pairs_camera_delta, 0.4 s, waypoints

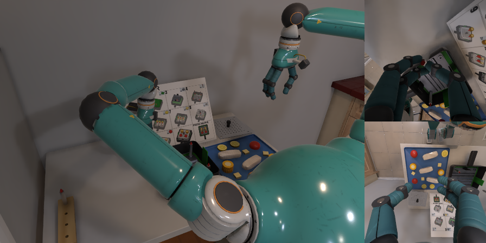R 320 -99 848, 0 86 52, -88 24 -40, 50, tips 0 -34 146, 12 33 147, -12 33 147. L -137 80 943, -8 90 42, 25 -39 89, 0, tips 0 8 143, 12 -14 147, -12 3 142. Base. Camera 712, 0 -86 -52

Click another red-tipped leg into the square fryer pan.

R: position x=+0 y=+0 z=+0 rotation rx=+0.0 ry=+0.0 rz=+0.1 grip=+1 thumb thumb_x=+0 thumb_y=+0 thumb_z=+0 index index_x=+0 index_y=+0 index_z=+0 middle middle_x=+0 middle_y=+0 middle_z=+0 | L: position x=+46 y=+10 z=+50 rotation rx=+0.3 ry=+5.1 rz=+2.7 thumb thumb_x=+0 thumb_y=-22 thumb_z=-13 index index_x=+0 index_y=+28 index_z=-14 middle middle_x=+0 middle_y=+11 middle_z=-7
